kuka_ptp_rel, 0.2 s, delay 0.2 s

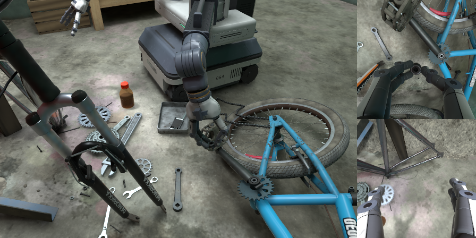R joints -6 91 9 0 -51 88, 634 -111 358, 64 6 -76, 12 -99 2, 126, tips 0 -75 145, 12 74 147, -12 74 147. L joints 55 88 207 -17 -80 -98, 374 750 279, -16 28 -95, -68 67 31, 13, tips 0 17 145, 12 -14 147, -12 -14 146. Torso joints 25. Camera 681 1176 821, -32 -68 -66, -90 43 0

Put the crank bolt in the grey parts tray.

R: GRIP(126.0)
L: PTP_REL {A1 -4.28, A2 -0.62, A3 -17.8, A4 -0.08, A5 -2.17, A6 -3.61}
L: GRIP(0.2)
